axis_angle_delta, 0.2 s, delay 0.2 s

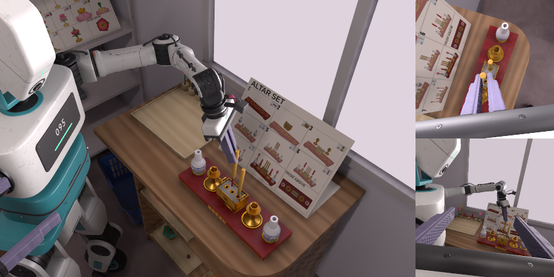R 222 -260 480, 37 92 -7, 93 -38 -4, 128. L 574 128 249, 31 -5 -95, -20 -98 -1, 11. Camera 629 -614 1089, -12 68 -72, 98 18 0

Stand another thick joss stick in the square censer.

right position: -0.1 0.1 0.0
left position: 0.1 -0.5 -0.8; rotation: -0.37 -0.43 -0.82 1.1; gripper: 0.9
